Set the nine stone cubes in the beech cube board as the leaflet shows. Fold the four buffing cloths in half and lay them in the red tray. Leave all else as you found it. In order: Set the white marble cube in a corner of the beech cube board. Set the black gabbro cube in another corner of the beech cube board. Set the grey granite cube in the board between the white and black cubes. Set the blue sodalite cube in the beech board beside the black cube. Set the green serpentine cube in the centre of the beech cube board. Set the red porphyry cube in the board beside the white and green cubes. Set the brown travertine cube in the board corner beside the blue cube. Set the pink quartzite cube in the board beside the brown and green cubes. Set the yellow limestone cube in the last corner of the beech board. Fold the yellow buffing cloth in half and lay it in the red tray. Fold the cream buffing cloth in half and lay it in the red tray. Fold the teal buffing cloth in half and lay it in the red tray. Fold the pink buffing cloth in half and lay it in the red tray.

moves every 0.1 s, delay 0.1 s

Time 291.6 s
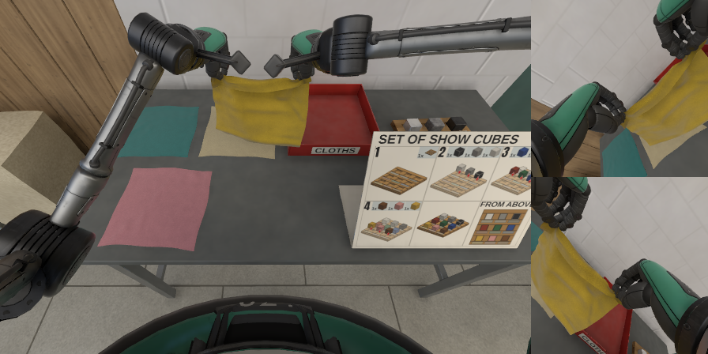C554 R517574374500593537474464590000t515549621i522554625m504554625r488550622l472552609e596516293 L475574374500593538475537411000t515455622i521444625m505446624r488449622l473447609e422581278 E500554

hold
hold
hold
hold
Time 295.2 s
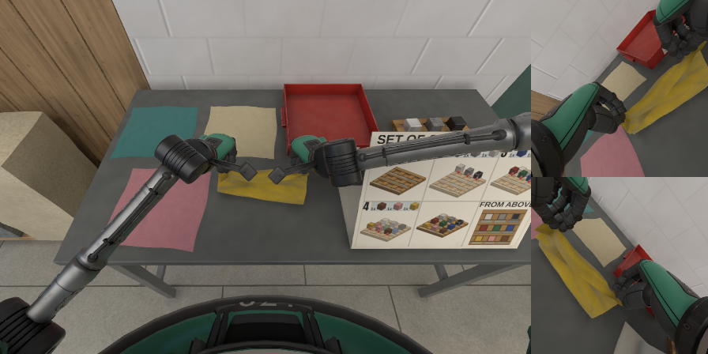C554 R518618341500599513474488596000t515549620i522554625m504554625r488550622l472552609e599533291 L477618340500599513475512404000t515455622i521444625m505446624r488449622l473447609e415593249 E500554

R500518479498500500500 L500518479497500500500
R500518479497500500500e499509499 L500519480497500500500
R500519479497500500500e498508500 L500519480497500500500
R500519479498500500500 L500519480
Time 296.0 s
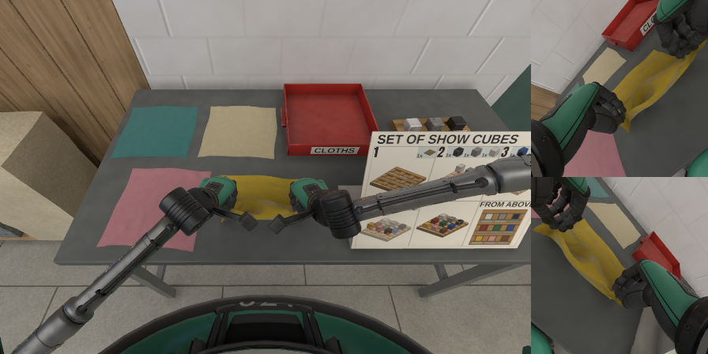C554 R518634323500600506474494596000t515549620i522554625m504554625r488550622l472552609e599544289 L477633323500600506475506403000t515455622i521444625m505446624r488449622l473447609e411593234 E500554

R500510489 L499510489
R500505495 L500504495499500500500
L500501499
hold
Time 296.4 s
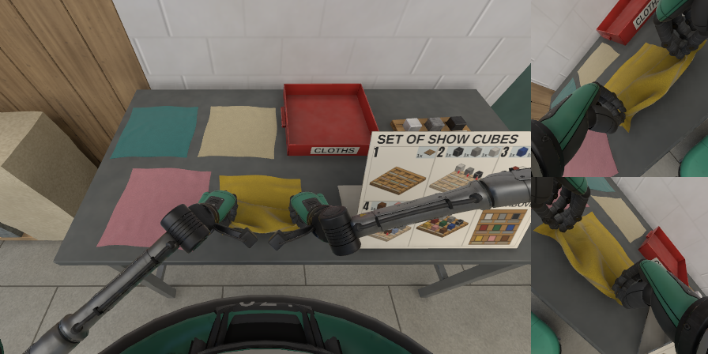C554 R519639317500600504474497597000t515549620i522554625m504554625r488549622l472552609e598547288 L477639317500600503475503403000t515455622i521444625m505446624r488449622l473447609e411593230 E500554

hold
R500499500
hold
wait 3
R500500496e499498502 L500500496
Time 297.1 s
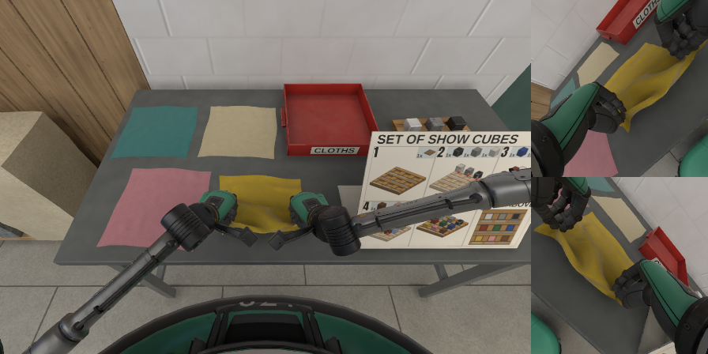C554 R518639317500600504474497597000t515549620i522554625m504554625r488549622l472552609e598547288 L477639317500600503475503403000t515455622i521444625m505446624r488449622l473447609e411593230 E500554

R500501491 L500501491
R499502488 L499503487
R499504486500499500500e503509494 L499504486
R499506486e504512492 L500505487501501500500
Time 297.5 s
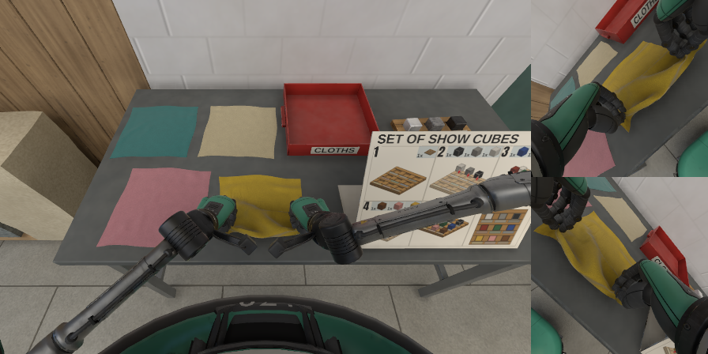C554 R518640313500600504474497596000t515549620i522554625m504554625r488549622l472552609e598547288 L477640313500600503475503403000t515455622i521444625m505446624r488449622l473447609e410592228 E500554

R500507488e503512492 L500507489
R500506492e501509495 L500507492
R500505496 L500506495
R500504498
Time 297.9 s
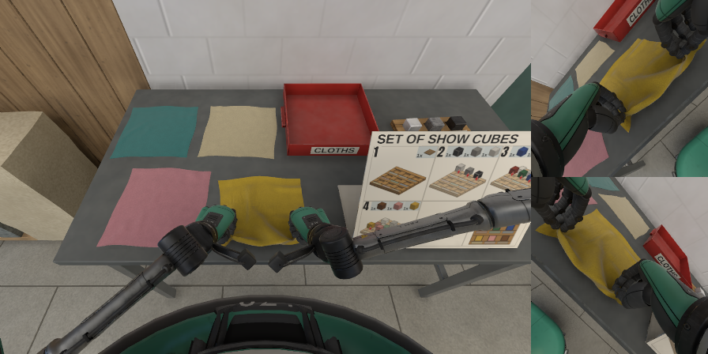C554 R518643309500600504473497596000t515549620i522554625m504554625r488549622l472552609e599552285 L477643309500600504474504404000t515455622i521444625m505446624r488449622l473447609e408591224 E500554

L500501500
hold
hold
R500501501 L500501501
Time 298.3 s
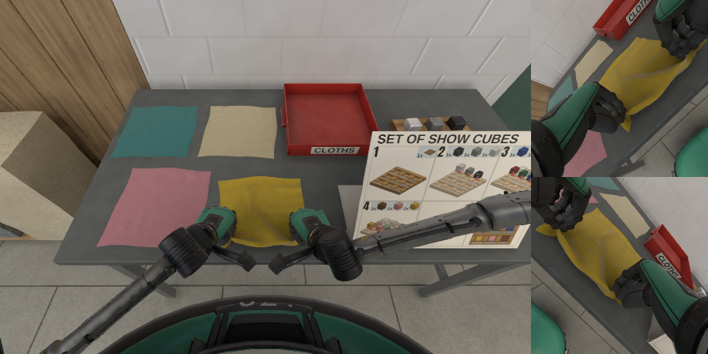C554 R518643308500600504473497596000t515549620i522554625m504554625r488549622l472552609e599553285 L477643308500600504474504404000t515455622i521444625m505446624r488449622l473447609e408591223 E500554

R500502501499500500500 L500503502499499500500
R500504502 L500505504
R500505502 L500506505
R500504501 L500505503499500500500
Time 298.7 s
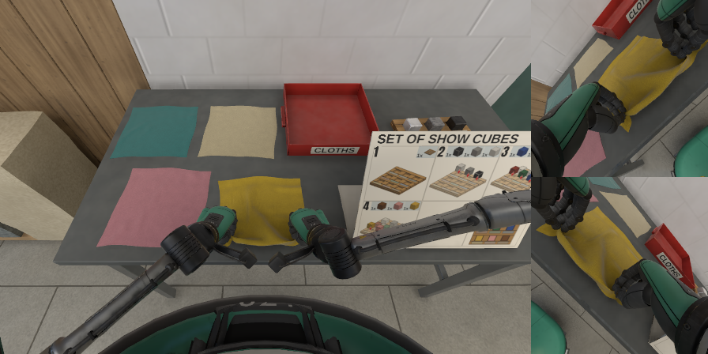C554 R518645309500600503473497596000t515549620i522554625m504554625r488549622l472552609e599553285 L477645309500600503475503403000t515455622i521444625m505446624r488449622l473447609e409591224 E500554

R500502501 L500503502
R500501501 L500502501
hold
hold
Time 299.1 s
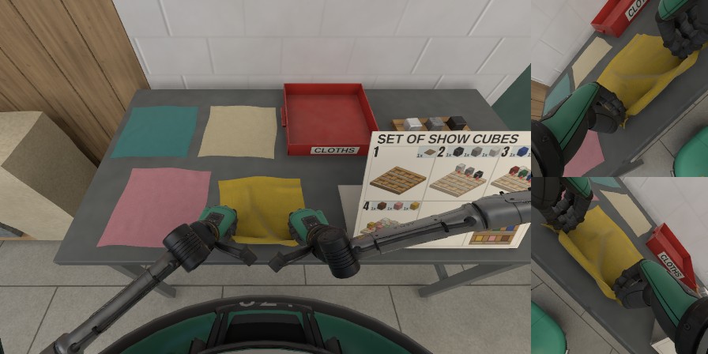C554 R518646309500600503473497596000t515549620i522554625m504554625r488549622l472552609e598554285 L477646310500600502475502403000t515455622i521444625m505446624r488449622l473447609e410592225 E500554

hold
hold
R501500500
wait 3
Rt503513494i498489495m500495497r500502500l500501500 Lt502484493i499512495m500504498r500499500l499499500
Rt501498500i499499499m500503499r500509500l498509501 Lt501499499i499501499m500496500r499491501l498491501
Rt500481503i499511500m500513500r499521501l499515500 Lt500515502i499490500m499487501r500486500l499487500
Rt500474504i499515500m501514500r500516500l500517500 Lt500521503i499486501m500485501r500482500l500484500
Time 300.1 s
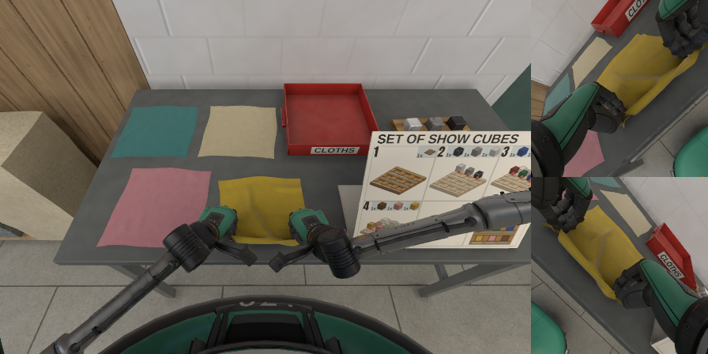C554 R518646309500600503473497596000t515549620i522555625m503555625r488552622l472554610e599553285 L477646310500600502475502403000t515455621i522444625m504445624r487447622l472445610e410592225 E500554

Rt500475503i499515500m500513500 Lt500521503i500486501m500487501r501489499l501488499
Rt500488501i499507500m500506500r500505499l501507499 Lt500511501i500493500m500494500r500493500l501492499
R500500500t500497500 L500500500i500498500
hold
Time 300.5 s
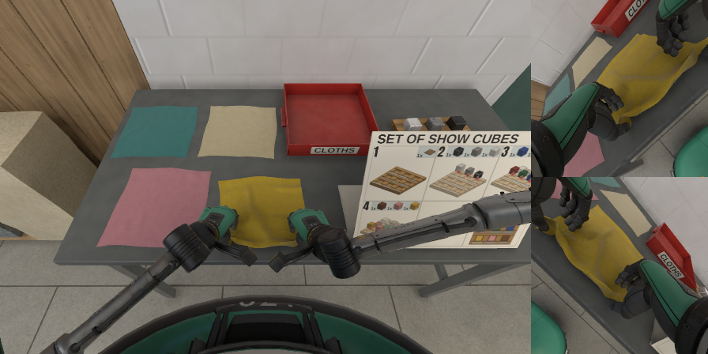C554 R518646309500600503473497596033t515523624i521571625m504571625r487569622l472572609e599553285 L477646310500600502475502403032t515477624i521429625m504429625r488430622l472428609e410592225 E500554

Rr500501500 Lt500499500
hold
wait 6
R500492500500501501500t500493500i500507500m500506500r500507500l500507500 L500492500t500506500i500495500m500495500r500494500l500495500e496498503
R500485501t500492500i500508500m500508500r500508500l500508500 L500484501t500509500i500493500m500492500r500492500l500493500
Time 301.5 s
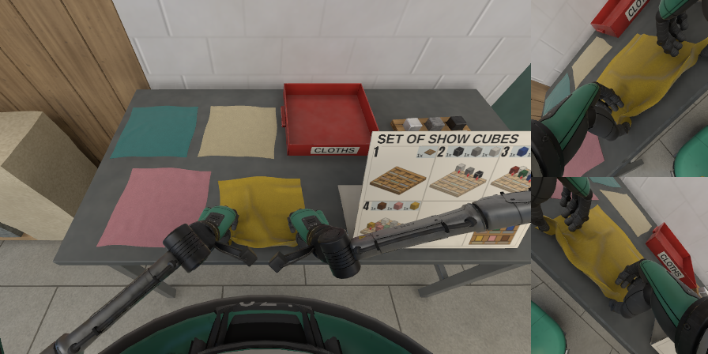C554 R518645309500600503474497596033t515523624i521571625m504571625r487571621l472573609e599554285 L477646310500600502475502403032t515476624i521429626m504429625r487429622l472427609e410592225 E500554

R499480503 L500479503501500499500
R499478506 L500478506l500497500
R500478510e504485503 L500478510t500501500
R500481514e502485504 L500480514
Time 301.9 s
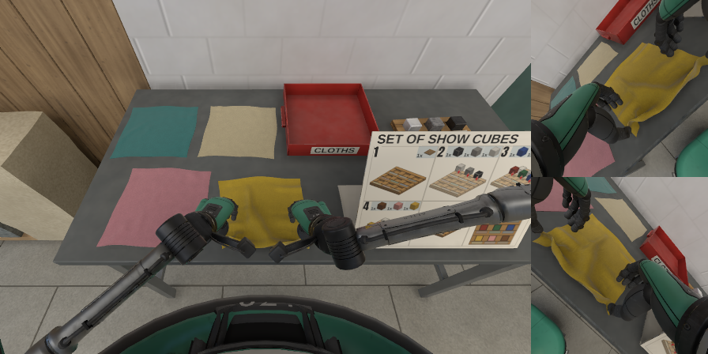C554 R518638311499600503474497597048t515516624i521578625m504579625r487579621l472580609e601550285 L477638312501600503475503403047t515485624i521422626m504422625r487421622l472420609e408591227 E500554

R500483520e501487504 L500483520l500499500
R500485523e500488504 L500485524
R500490521e499492503 L500490521
R500494516e498494503 L500493516
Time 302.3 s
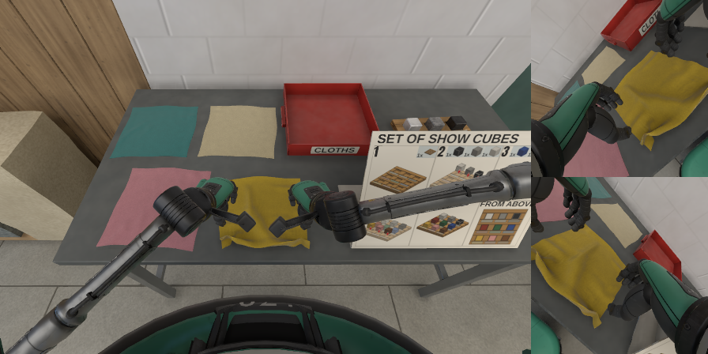C554 R518629320499600503474497597048t515515624i521578625m504579625r487579621l472581609e602544286 L477630321501600503475503403048t515485624i521422626m504421625r487421622l472419609e410592234 E500554

R500497508 L500497508
L500499502
hold
hold
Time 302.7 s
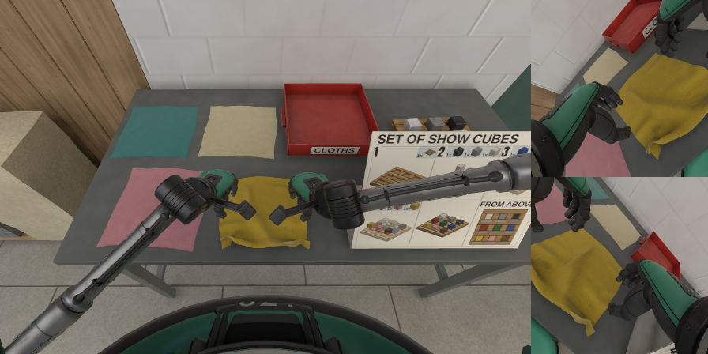C554 R518628323499600503474497597048t515515624i521578625m504579625r487579621l472581609e601542287 L477629324501600503475503403048t515485624i521422626m504421625r487421622l472419609e411593238 E500554

hold
hold
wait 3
R499505503m500499500 L500505502m500501500l500501500
R499511506 L499511504
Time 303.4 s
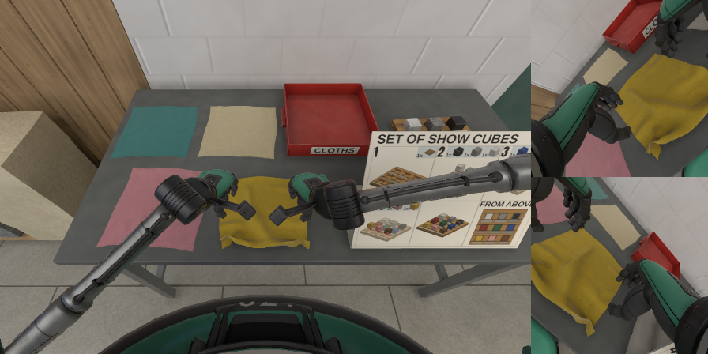C554 R518629323499600503474497597048t515515624i521578625m504579625r487579621l472581609e601542287 L477629324501600503475503403048t515485624i521422626m504421625r487421622l472419609e411593238 E500554

R498515508 L499516505500501500500
R499518509 L499519506
R499520508 L499520505
R499520506e491509504 L499520504
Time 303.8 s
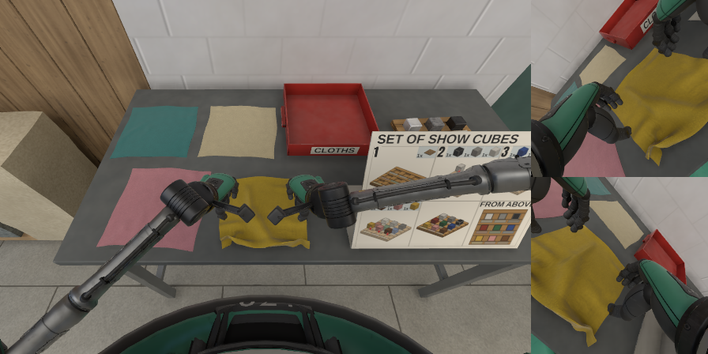C554 R518635326499600503474497597048t515515624i521578625m504578625r487579621l472581609e599545288 L476636326501600503474503404047t515485624i521422626m504422625r487421622l472420609e412593238 E500554

R499520503 L500521502
R500520501 L500520501
R500516500 L499516500
R500511500 L500510499500500500500
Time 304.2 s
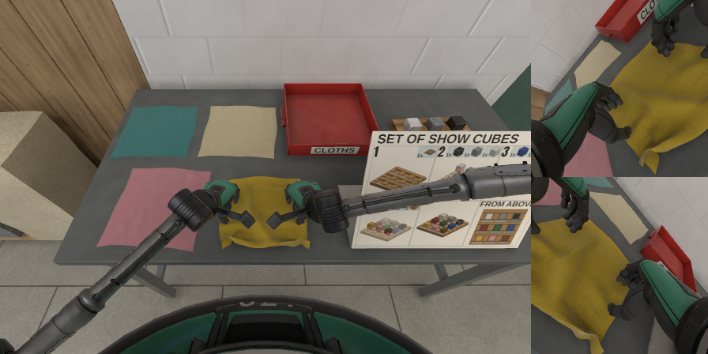C554 R517645328499600503474497597048t515515624i521578625m504578625r487579621l472581609e595550289 L476645327501600503474503404047t515485624i521422626m504422625r487421622l472420609e413594238 E500554

R500505500 L500505499
R501503499t500502500
Rt500501501
R501503500
Rt501501501
hold
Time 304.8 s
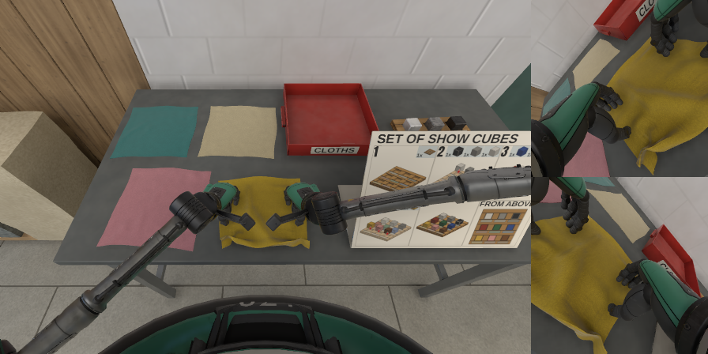C554 R517646328499600502474497597048t514515624i521578625m504578625r487579621l472581609e594551290 L476647328501600503474503404047t515484624i521422626m504422625r487421622l472420609e414594238 E500554

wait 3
Rt501503500i500498501m500498501r500498500l500496500 Lt500498500i500503500m500502500r500503500l500504500
Rt501505500i500493501m500493501r500492500l500493500 Lt500495500i500505500m500505500r500505500l500506500
Ri500490500m500495500r500495500 Li500505500r500505500l500506500
Ri500494500m500494500r500495500l501494500 Li500506500m500505500r500505500l500506500
Rt501505500i500496500m500496500r500496500 Lt501495500i500505500m500505500r500505500
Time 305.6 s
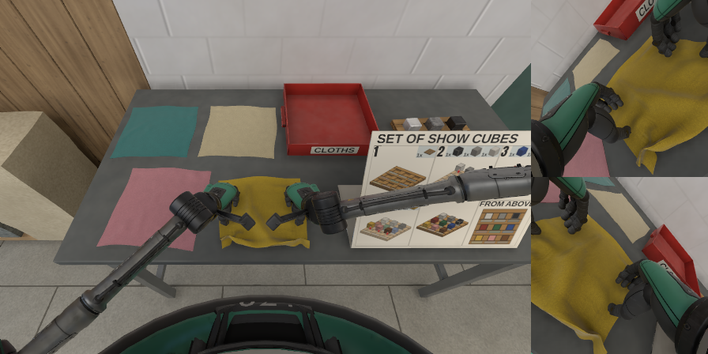C554 R517646328499600502474498597041t514516625i521572626m504573626r487573622l472575609e594551290 L476647327501600503474503404042t514483624i521427626m504426625r487426622l472425609e414594238 E500554

Rt501505500 Lr500504500
Rt501506500 Lt501495500
Rt501507500 Lt501494500
Rt501508500 Lt501493500
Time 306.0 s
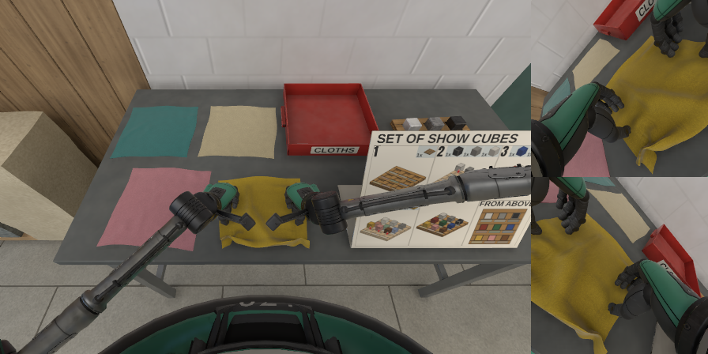C554 R517646328499600502474498597036t514517625i521568626m504569626r487569621l473571609e594551290 L476647327501600503474503403036t514482625i521431626m504431625r487431622l472429609e414594238 E500554

Rt501512498i500494499m500496499r500495500l500495500 Lt501496499i500502499r500502500l501502500
Rt502523495i500488497m500493498r500492500l500492500 L500502502t501487498i500507499m500503500r500507500l501506500
Rt503527493i500486496m500492498r500492500 Lt501489498i500504499m500501499r500504500l500503500
Rt502520495i500493498m500495499r500495500l500495500 Lt502480496i500507498m500503499r500504500l500503500
Rt500503500i500499500r500495500l500496500 Lt502480495i500507498m500504499r500502500l500503500
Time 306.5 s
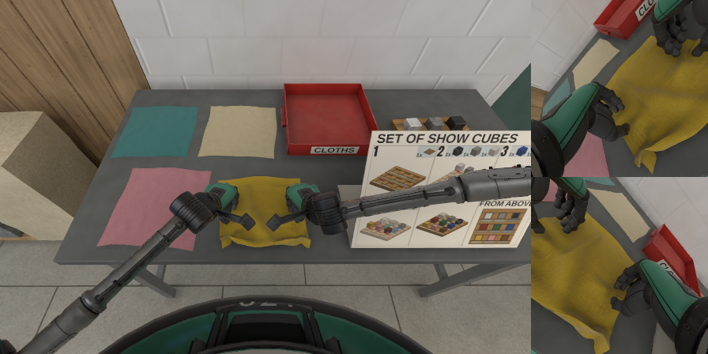C554 R517646328499600502474498597018t515529623i521559624m504564624r487563622l473565609e594552290 L476647327501600503474503403029t515478624i521436625m504433625r487435622l473433609e414594238 E500554

Rt499494503i500501502m500499501l500496500 Lt501487497i500505499
Rt499493503i500502502m500500501r500497500l500497500 Lt499511503i500491502m500497501r500494500l500495500
Ri500501501m500499501r500497500l500497500
Rt500495502i500501501r500496500l500497500 Lt499512503l500494500
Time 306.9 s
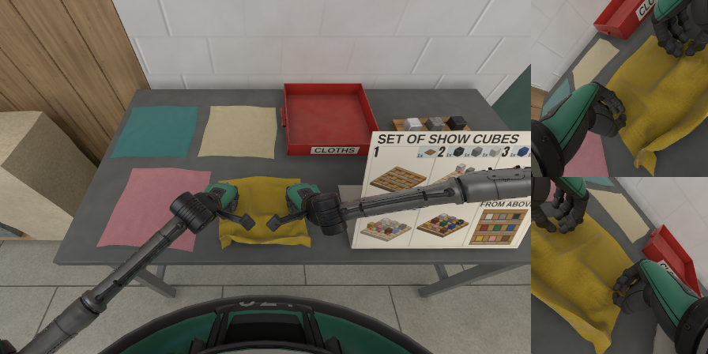C555 R517647328499600503474497597005t516538622i521555624m504560624r487558622l473560609e595552289 L476647327501600503474503404006t516460620i521442623m504436624r487437622l472436609e414594237 E500554

Rt500495502i500501501l500497500 Lt500507502
hold
R500500500500500500500m500499500r500498500l500498500 L500500500t499506501
Ri500500501m500498500 Lt499507501
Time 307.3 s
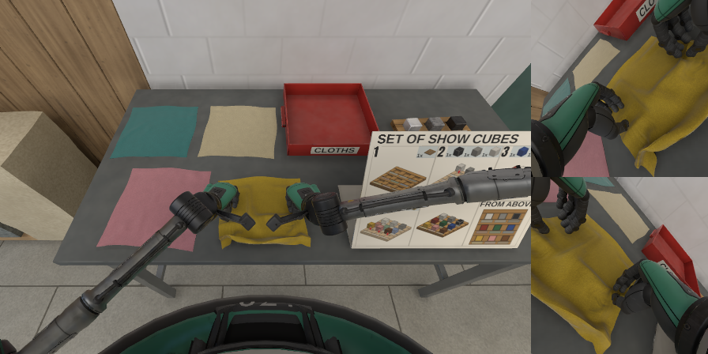C554 R517646328499600503474497597007t516536623i520556625m504559625r487554622l472556609e595552289 L476647328501600503474503404024t515471624i521432625m504432625r487431622l472429609e414594238 E500554

hold
Rt499497501l500499500 Lt500506501
Rt499498501i500499500m500499501r500499500l500498500
hold
Rm500498500r500498500
Rt500499501i501498500l500498500
Rr500498500
Rm500499500 Lt500505500
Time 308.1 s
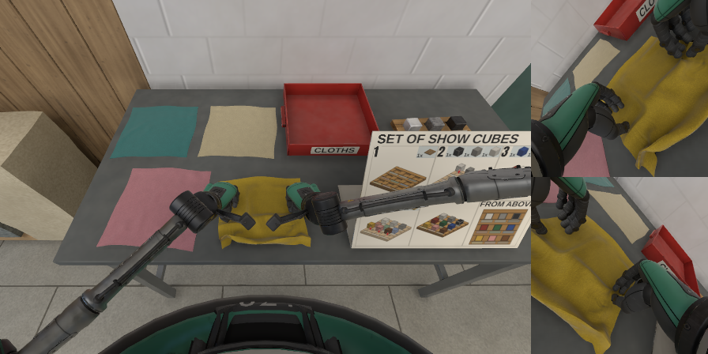C554 R517646329499600503474496597005t515535624i520555625m504556625r487551622l472553609e594552289 L476647328501600503474503404028t515475625i521432625m504432625r487431622l472429609e414594238 E500554

Rt500499500m500498500r500498500l500499500
Ri500499500l500499500
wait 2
Lt500505501i500498500m500498500r500498500l500498500
R500502499t500506499i499496499m500498500 L500499500t500511500i500493500m500492500r500493500l500493500
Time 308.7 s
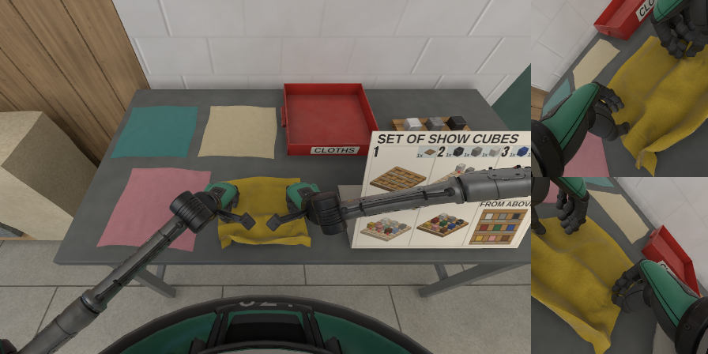C554 R517646328499600503474497597003t516535624i521553626m504554625r487548622l472550609e594552289 L476647328501600503474503404029t515476624i521432625m504432625r487431622l472429609e414594238 E500554

R500503499t501515495i499491496m500496498 L500497500501500500500t500517500i500490500m500489500r500490500l501491500
Rt503525490i499486494m500493497l501499500 L500495500t500516499l500493500
Rt503524489i499486493m501493496r500499500 L500495500501500499500t500504500l500495500
Ri498487494m501493497 L499496501501500499500t500496500
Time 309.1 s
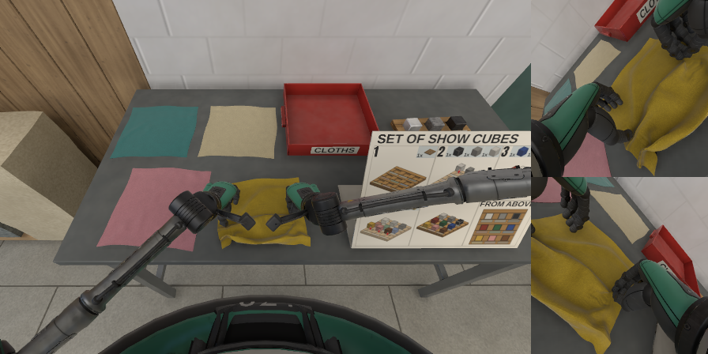C554 R517646329499600503474496597000t515541622i521550625m504552624r487548622l472550609e594552289 L476646328501600504474504404053t515490624i521422625m504422625r487422622l473420609e414594238 E500554

Rt503517492 L499498501502499500500
Ri497488495 L499499501t500496500
Rt505517492i500486494m500495498 L500499502501500500500
L501500503
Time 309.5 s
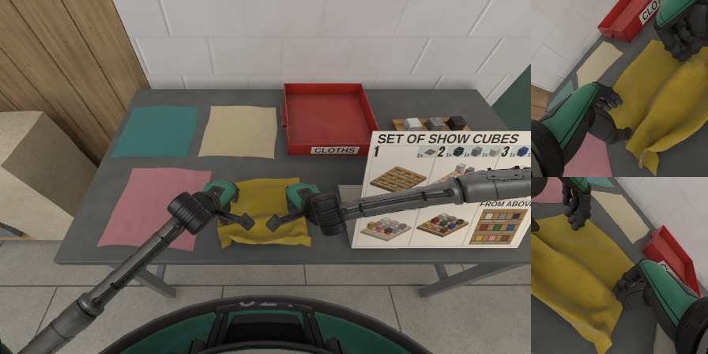C554 R517646328499600503474496597000t513546621i521549625m504550624r487547622l473549609e595552289 L476645328501600506475506403051t515487624i521421625m504421625r487421622l472418609e414594237 E500554

Rt505518492m500494497 L500501503501500500500
R502502501i501485494 L500500501
hold
Rm501493497
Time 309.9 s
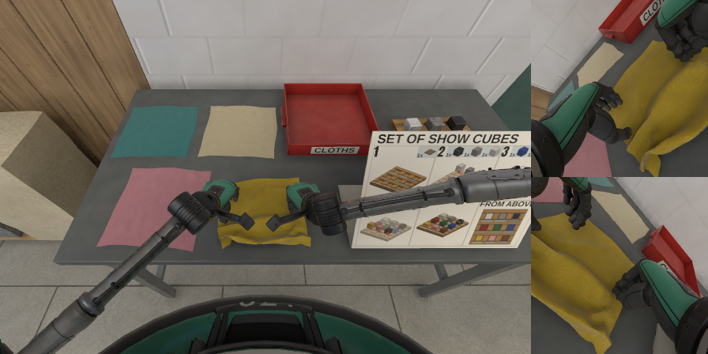C554 R517646329499600504474496597000t513547621i523548625m503550625r487547622l473549609e595552289 L476645329502600507475507404050t515486624i521421625m504421625r487421622l472418609e414594237 E500554

Rt504517492m501492497
hold
Rm501492497
Rt504516492
hold
Ri495490495
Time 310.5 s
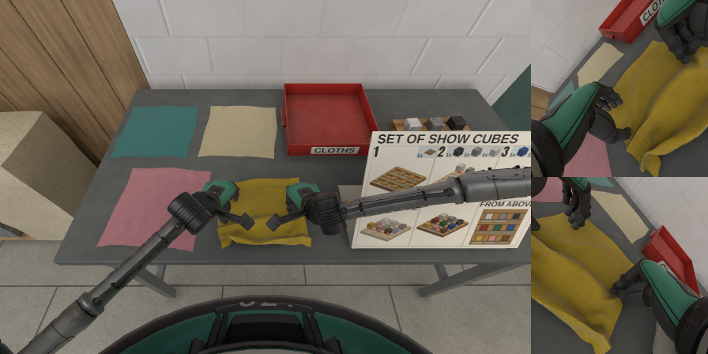C554 R517646329499600504474496597000t515550620i525544624m503549625r487547622l473549609e594552289 L476645329502600507475507404050t515486624i521421625m504421625r487421622l472418609e414594237 E500554

hold
Rm502492497
Ri499486494 L500501500
L500502501
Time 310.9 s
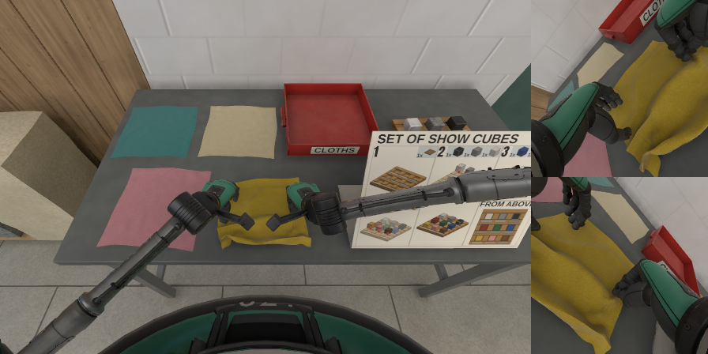C554 R517646329499600504474496597000t512551620i520546624m503549625r487547622l473549609e594552289 L476645329502600507475507404050t515486624i521421625m504421625r487421622l472418609e414594237 E500554

Ri499486493m501491496
hold
R500500500500500500500
Rt505515492
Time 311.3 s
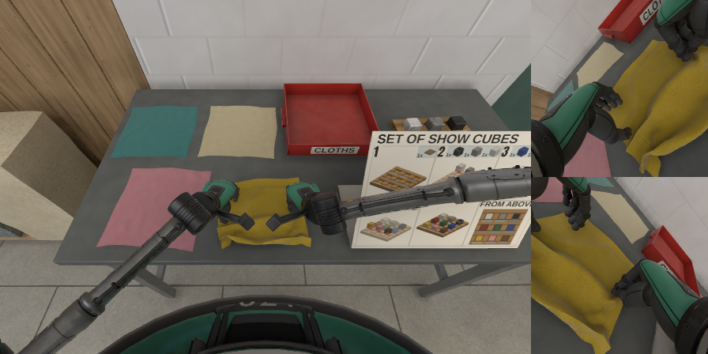C554 R517646329499600504474496597000t513551620i522545624m503549625r487547622l473549609e594552289 L476646329502600507475507404050t515486624i521421625m504421625r487421622l472418609e414594237 E500554

hold
hold
L500500500
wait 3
Lt500497500i500503500m500503500r500504500l500504500
Lt500495500i500505500m500505500r500505500l500505500
Lt500495500r500505500l500505500
Lt500496500i500505500m500505500r500504500l500505500
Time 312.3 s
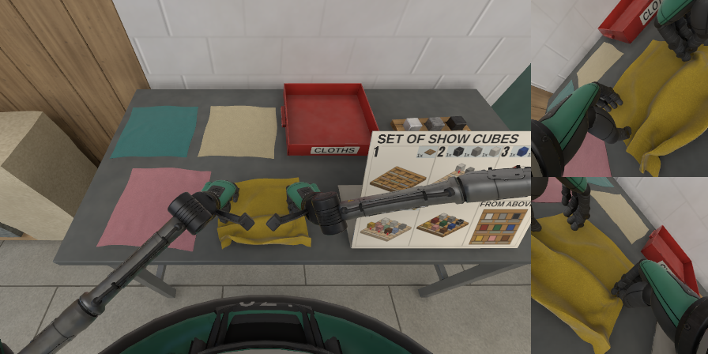C554 R517646329499600504474496597000t513552620i522545624m503548625r487547622l473549609e595552289 L476646329502600507475507404045t515484624i521424625m504423625r487424622l472421609e414594237 E500554

Lt500496500m500504500
Lt500499500i501500500m500499500
Lt500492499i500504500m500501500
Lt500498500i500501500
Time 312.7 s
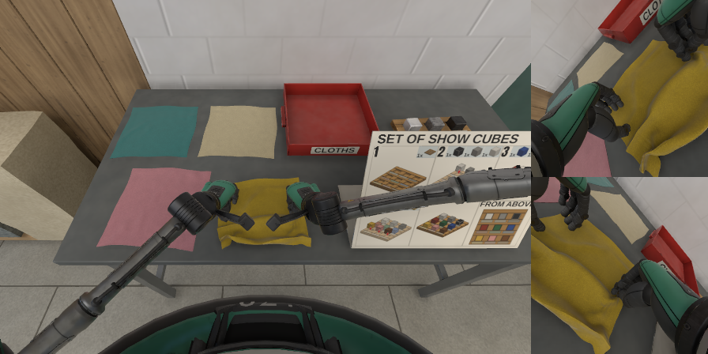C554 R517646329499600504474496597000t513552620i522545624m503548625r487547622l473549609e595552289 L476646329502600507475507404036t515479624i521428625m504428625r487428622l472426609e414594237 E500554

Lt500492499i500504500m500503500
Lt500502500i500499500m500501500
hold
Lt500504501i500498500
